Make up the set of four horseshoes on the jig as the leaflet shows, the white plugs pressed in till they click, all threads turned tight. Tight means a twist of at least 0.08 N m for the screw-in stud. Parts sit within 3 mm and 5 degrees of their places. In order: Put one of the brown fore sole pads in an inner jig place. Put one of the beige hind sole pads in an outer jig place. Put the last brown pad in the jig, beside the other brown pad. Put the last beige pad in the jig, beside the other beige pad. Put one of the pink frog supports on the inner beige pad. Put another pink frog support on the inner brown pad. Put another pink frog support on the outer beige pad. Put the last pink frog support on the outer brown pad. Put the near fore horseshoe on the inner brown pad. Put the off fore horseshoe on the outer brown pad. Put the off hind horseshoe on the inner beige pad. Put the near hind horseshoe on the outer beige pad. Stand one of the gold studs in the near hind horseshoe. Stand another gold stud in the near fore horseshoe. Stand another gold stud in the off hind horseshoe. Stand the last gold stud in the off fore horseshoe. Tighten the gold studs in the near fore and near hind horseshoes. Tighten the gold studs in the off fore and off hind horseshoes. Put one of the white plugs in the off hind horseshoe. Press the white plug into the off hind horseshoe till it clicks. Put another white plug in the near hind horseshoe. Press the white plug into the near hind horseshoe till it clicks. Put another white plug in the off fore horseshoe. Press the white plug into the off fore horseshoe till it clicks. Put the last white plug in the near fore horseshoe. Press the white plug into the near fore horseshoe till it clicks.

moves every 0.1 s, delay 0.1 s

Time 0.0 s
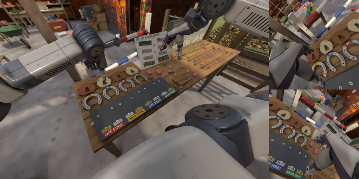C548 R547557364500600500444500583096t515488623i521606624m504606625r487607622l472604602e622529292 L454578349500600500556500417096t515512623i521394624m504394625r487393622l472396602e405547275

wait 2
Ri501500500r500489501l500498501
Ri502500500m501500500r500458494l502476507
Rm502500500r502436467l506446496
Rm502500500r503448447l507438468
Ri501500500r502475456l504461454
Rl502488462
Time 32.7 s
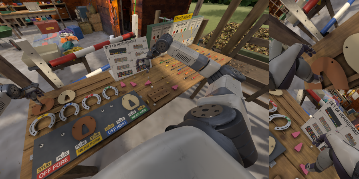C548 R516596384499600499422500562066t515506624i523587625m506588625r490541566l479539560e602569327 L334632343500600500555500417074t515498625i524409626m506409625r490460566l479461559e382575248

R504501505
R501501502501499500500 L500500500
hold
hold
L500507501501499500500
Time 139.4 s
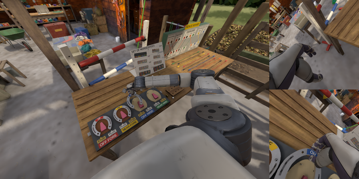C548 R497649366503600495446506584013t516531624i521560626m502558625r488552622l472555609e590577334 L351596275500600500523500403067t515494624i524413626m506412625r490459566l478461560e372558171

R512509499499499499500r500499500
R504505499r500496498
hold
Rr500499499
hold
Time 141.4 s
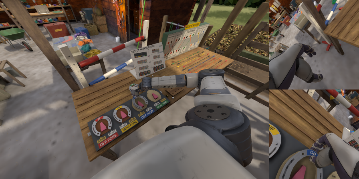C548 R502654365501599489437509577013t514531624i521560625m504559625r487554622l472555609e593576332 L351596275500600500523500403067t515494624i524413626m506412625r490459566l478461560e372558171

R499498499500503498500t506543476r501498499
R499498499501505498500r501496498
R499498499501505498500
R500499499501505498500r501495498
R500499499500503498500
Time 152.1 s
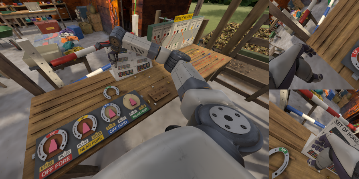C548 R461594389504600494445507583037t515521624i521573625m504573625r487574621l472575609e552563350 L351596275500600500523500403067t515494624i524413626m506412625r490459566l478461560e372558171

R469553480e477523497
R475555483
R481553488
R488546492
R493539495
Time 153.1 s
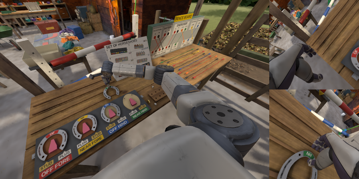C548 R445631378504600494445507583037t515521624i521573625m504573625r487574621l472575609e540580347 L351596275500600500523500403067t515494624i524413626m506412625r490459566l478461560e372558171

hold
R501505500
R501509500
R501514500
R500514500500499500500
R500512500
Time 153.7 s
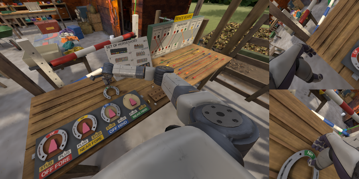C548 R446634378504600494445507583037t515521624i521573625m504573625r487574621l472575609e540581346 L351596275500600500523500403067t515494624i524413626m506412625r490459566l478461560e372558171

R500508501
R500504500
R500502500
hold
Rt500505500i500495500m500495500r500495500l501495500
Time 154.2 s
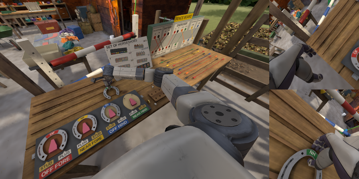C548 R446638378504600494444507582037t515521624i521573625m504573625r487574621l472575609e540583346 L351596275500600500523500403067t515494624i524413626m506412625r490459566l478461560e372558171

hold
Rt500505500i500495500m500495500
Rt500504500i500495500m500495500r500496500l500495500
Rt500499500i500495500m500495500r500496500
Ri500495500m500495500r500496500l500495500
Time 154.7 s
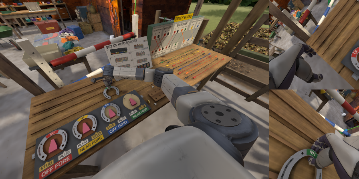C548 R446638378504600494444507583025t515526625i521566625m504566626r487567621l473569609e540583346 L351596275500600500523500403067t515494624i524413626m506412625r490459566l478461560e372558171

Ri500495500m500494500r500496500l500495500
Ri500495500m500494500r500496500l500494500
Ri500499500m500494500r500496500l500494500
Rm500494500r500496500l500494500
Ri500501500m500494500r500496500l500494500
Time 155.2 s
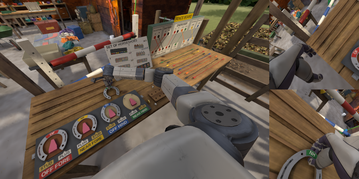C548 R446638379504600494444507583020t515524624i521561626m504558626r487561621l472559610e540583346 L351596275500600500523500403067t515494624i524413626m506412625r490459566l478461560e372558171

Rt501513497i500492498m500497498r500492500
Rt503529491i499484495m501494496
Rt504537486i499481492m501492494
R500499500t503534487m501490495
R500494501t503534486i499480491m501487494r500498500l500497500
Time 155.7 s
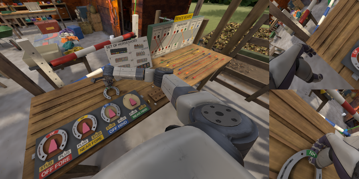C548 R446638378504600494444507582014t515528624i521559625m504557625r487553621l472555610e540583346 L351596275500600500523500403067t515494624i524413626m506412625r490459566l478461560e372558171

R500488500r500498500e501491503
R503480499t504535485i499478491
R507475495t504540481i500476489m500486493
R518470489t504545477i499474488m500485493
R529471483t506547474m501485492
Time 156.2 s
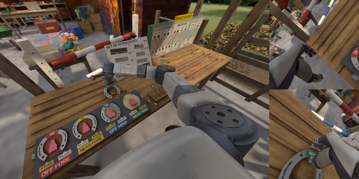C548 R447631377504600495444507583014t515527624i523556625m504556625r487551621l472552610e542580347 L351596275500600500523500403067t515494624i524413626m506412625r490459566l478461560e372558171

R540477478r501494497
R546483475t506546475i499473487
R548490473e547491495
R548495472i499473486m497483492r500498499
R546499473
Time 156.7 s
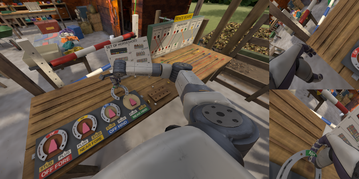C548 R469622365503600495444506583014t517528624i521558626m508556625r488548620l472552610e566575346 L351596275500600500523500403067t515494624i524413626m506412625r490459566l478461560e372558171

R543503476
R536507480499500499500
R528509484
R517510490
R509509494
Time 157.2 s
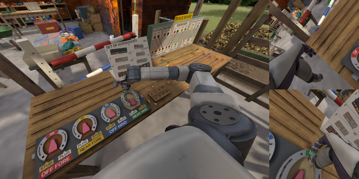C548 R485625356504600495444506583014t516528624i521558625m506556626r487548620l472552610e581574340 L351596275500600500523500403067t515494624i524413626m506412625r490459566l478461560e372558171

R503505498
hold
hold
R500501500498500500500
R499502501496499500500
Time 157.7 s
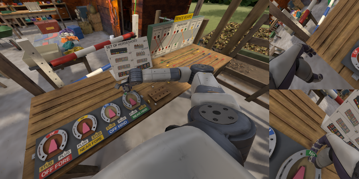C548 R486627356504600495444507583014t516528624i521558625m506556626r487548620l472552610e582574339 L351596275500600500523500403067t515494624i524413626m506412625r490459566l478461560e372558171

R499503502495498500500
R499503502495498500500
R500502502496499500500
R500501501497499500500
R500500500498499500500
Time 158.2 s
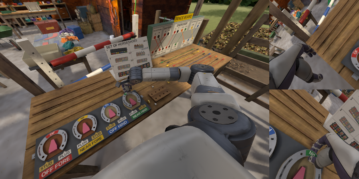C548 R486629356504599488442512581014t516528624i521558625m506556626r487548620l472552610e583574339 L351596275500600500523500403067t515494624i524413626m506412625r490459566l478461560e372558171

hold
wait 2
R500500500
R500502500
R500505500
R500505500
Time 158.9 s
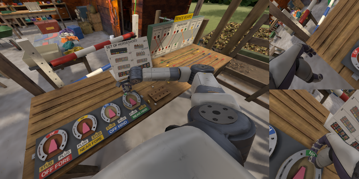C548 R486629356503599487442512580014t516528624i521558625m506556626r487548620l472552610e583574339 L351596275500600500523500403067t515494624i524413626m506412625r490459566l478461560e372558171

R500505500t503547475m499484491r501499500
R500505499
R500506499
R500506500t503547474m496481489
R500506500
